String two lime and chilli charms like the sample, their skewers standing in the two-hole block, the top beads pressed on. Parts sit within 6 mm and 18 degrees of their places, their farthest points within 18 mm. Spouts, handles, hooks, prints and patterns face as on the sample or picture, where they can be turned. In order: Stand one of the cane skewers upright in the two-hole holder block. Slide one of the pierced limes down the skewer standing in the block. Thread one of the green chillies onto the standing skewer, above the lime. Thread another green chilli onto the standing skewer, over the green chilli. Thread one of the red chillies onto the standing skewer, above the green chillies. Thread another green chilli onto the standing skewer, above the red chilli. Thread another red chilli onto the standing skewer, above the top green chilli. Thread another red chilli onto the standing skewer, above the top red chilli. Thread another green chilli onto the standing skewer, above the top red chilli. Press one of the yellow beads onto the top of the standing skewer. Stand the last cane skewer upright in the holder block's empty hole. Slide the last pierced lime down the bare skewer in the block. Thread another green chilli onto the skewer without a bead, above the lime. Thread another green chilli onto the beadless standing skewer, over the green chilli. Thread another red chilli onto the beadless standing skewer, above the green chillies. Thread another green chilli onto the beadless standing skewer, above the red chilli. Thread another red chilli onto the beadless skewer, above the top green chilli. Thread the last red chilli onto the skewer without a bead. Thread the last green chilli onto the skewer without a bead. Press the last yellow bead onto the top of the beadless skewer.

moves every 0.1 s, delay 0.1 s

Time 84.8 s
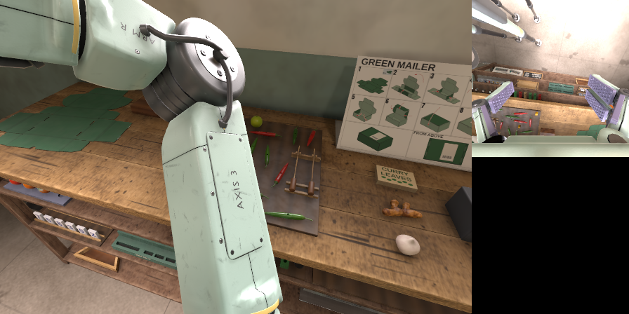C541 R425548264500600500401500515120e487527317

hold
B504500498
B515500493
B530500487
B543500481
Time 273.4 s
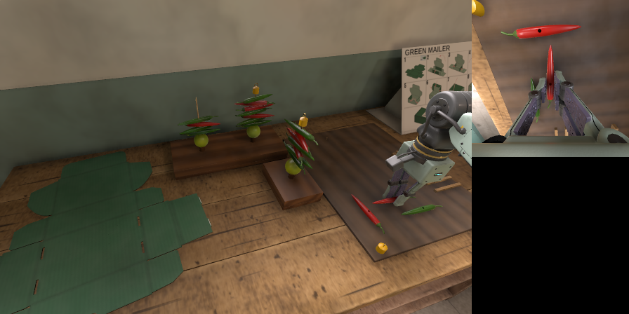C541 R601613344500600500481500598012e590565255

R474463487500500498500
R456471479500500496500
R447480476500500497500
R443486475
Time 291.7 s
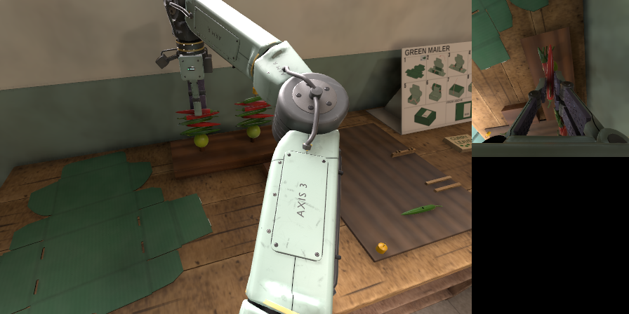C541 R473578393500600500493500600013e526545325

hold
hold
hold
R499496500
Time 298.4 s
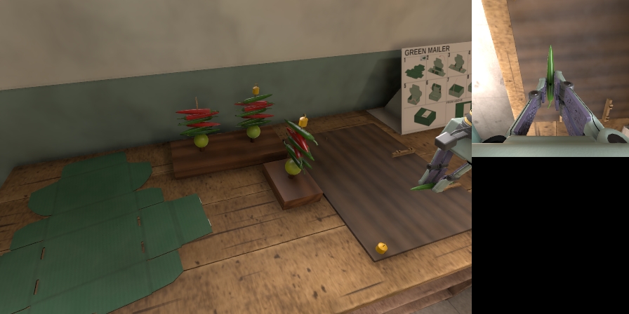C541 R613595342495600500478499598012e588556259

R452482534499530504500
R453483534500532502500
R452481534501534501500
R453480533501533500500
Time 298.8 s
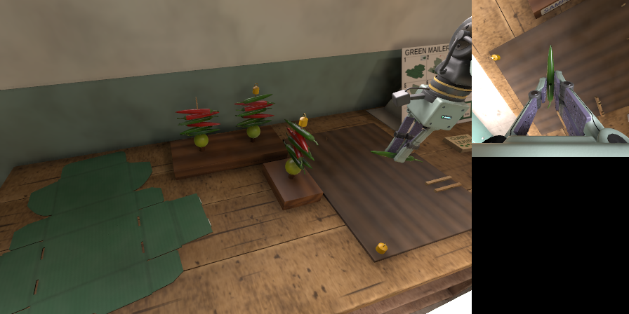C541 R593585356488599502521501598012e583550270

R453477532500532500500
R453474532500532501500
R453472532501533500500
R454471531501532500500
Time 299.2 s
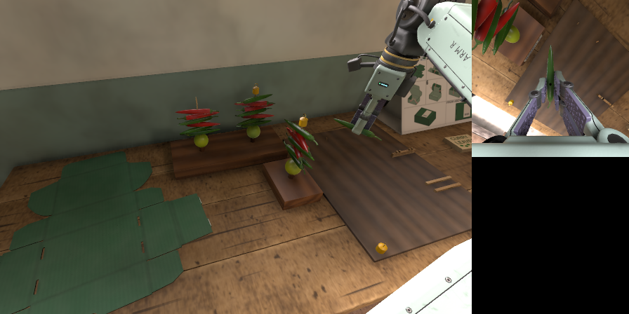C541 R572575370490599507565501576012e576542280

R454470529500531500500e472485530
R452471527500532500500e470488531
R451475524501533500500e471492529
R449479520501534500500e470491526
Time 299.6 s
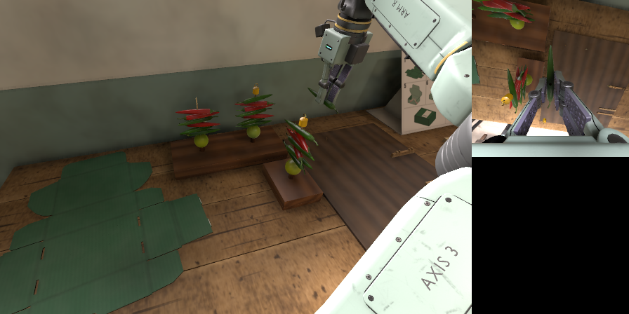C541 R552562383495599511593500538012e563535293

R446485516500534500500e471494525
R443489512500534500500e470495523
R441494508500534500500
R440499503500534500500
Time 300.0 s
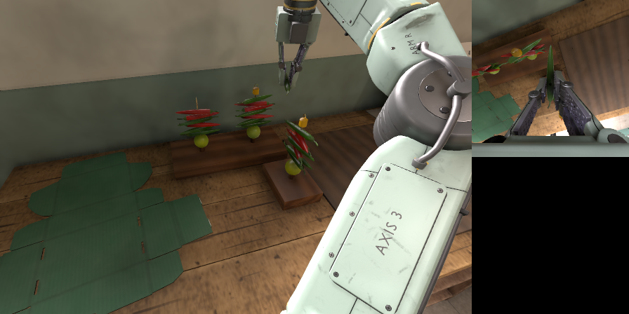C541 R528555391502599512599500488012e550532304

R439504499501533500500e473495514
R438507497501532501500e473500517
R438509496499530501500
R440510495498527502500
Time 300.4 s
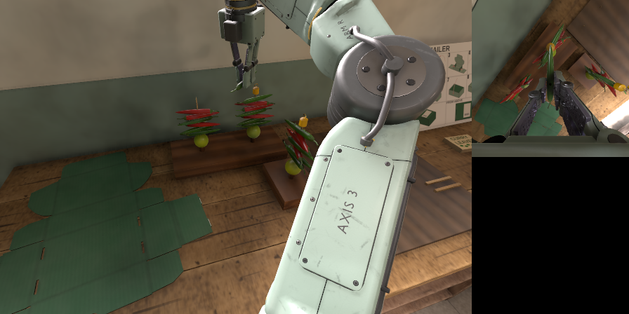C541 R501556391507599510581500442012e537530311

R447510495496525506500
R455510496494523510500
R470510498495515508500
R482508499
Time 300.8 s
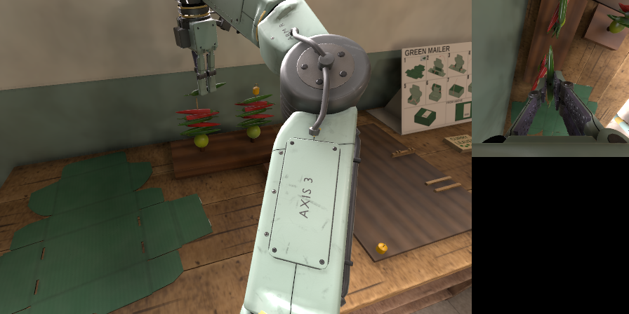C541 R478561389502600502554500416012e524532318

R492504500
R498501500
hold
hold
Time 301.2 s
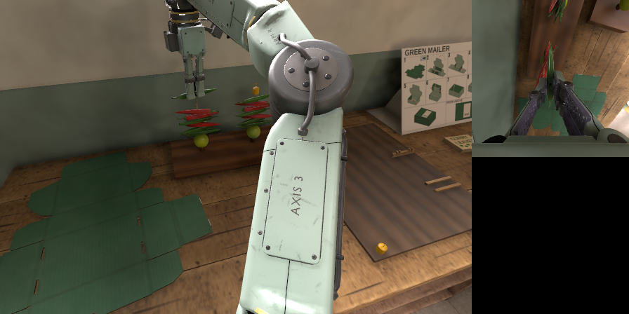C541 R473563389499600500549500413012e522533320

R500500505500500499500
R500501510
R499502510499500499500
R500503508
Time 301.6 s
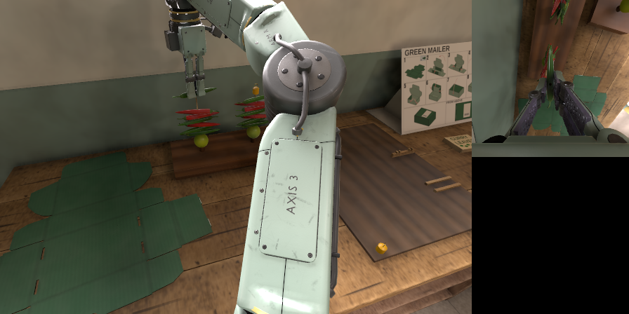C541 R473563391500600500549500413012e520534321

R500503504
R500504501
R500505500
R500507500
